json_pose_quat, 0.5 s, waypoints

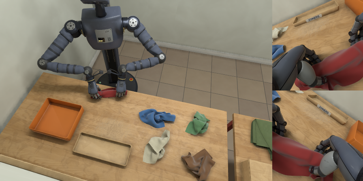R 449 -93 21, 1 25 -97, 100 -5 0, 41, tips 15 10 124, 21 65 126, 4 66 125, -13 65 123, -27 60 109. L 456 49 22, -1 -24 -97, -100 5 0, 42, tips 15 -6 124, 21 -64 125, 4 -62 127, -13 -62 123, -28 -57 109. Base. Camera 1194 135 1219, -53 5 -85, 11 99 -1
{"right": {"position": [0.449, -0.093, 0.021], "rotation": [0.086, -0.720, -0.683, -0.091], "gripper": 0.041, "thumb": [0.015, 0.010, 0.124], "index": [0.021, 0.065, 0.126], "middle": [0.004, 0.066, 0.125], "ring": [-0.013, 0.065, 0.123], "little": [-0.027, 0.060, 0.109]}, "left": {"position": [0.456, 0.049, 0.022], "rotation": [0.090, 0.683, -0.720, 0.084], "gripper": 0.042, "thumb": [0.015, -0.006, 0.124], "index": [0.021, -0.064, 0.125], "middle": [0.004, -0.062, 0.127], "ring": [-0.013, -0.062, 0.123], "little": [-0.028, -0.057, 0.109]}, "base": [0.000, 0.000, 0.000]}

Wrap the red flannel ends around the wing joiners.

{"right": {"position": [0.448, -0.093, 0.022], "rotation": [0.086, -0.720, -0.682, -0.091], "gripper": 0.023, "thumb": [0.016, 0.037, 0.120], "index": [0.020, 0.053, 0.122], "middle": [0.004, 0.059, 0.123], "ring": [-0.012, 0.062, 0.121], "little": [-0.028, 0.060, 0.109]}, "left": {"position": [0.455, 0.049, 0.022], "rotation": [0.088, 0.679, -0.724, 0.083], "gripper": 0.024, "thumb": [0.016, -0.036, 0.120], "index": [0.020, -0.050, 0.122], "middle": [0.005, -0.054, 0.123], "ring": [-0.012, -0.055, 0.121], "little": [-0.028, -0.058, 0.109]}}
